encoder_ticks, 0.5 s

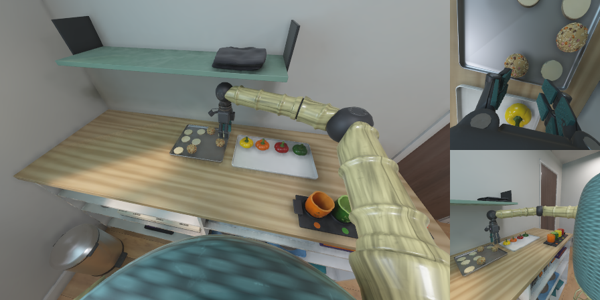R joints 92 12 87 82 -87 -89 -17, 785 137 901, -1 -1 -100, 100 -6 -1, 61. Torso joints 585. Base. Head 11 45. Camera 130 15 1435, 69 13 -71, 19 -98 0
3096,2189,3037,2983,1053,1041,1859,61,585,0,0,2048,2170,2565

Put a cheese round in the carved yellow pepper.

3085,2016,3040,2753,1047,1044,1802,61,588,0,0,2048,2170,2565
